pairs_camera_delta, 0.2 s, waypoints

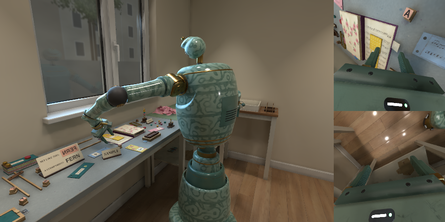R 645 55 1750, 0 97 24, -73 16 -66, 110. L -363 169 1152, 28 68 68, -42 72 -55, 52. Base. Camera 1268, 0 -97 -24

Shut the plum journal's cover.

R: position x=+0 y=+0 z=+0 | L: position x=+14 y=+12 z=+3 | base forward=+0 left=+0 turn_left=+0.0
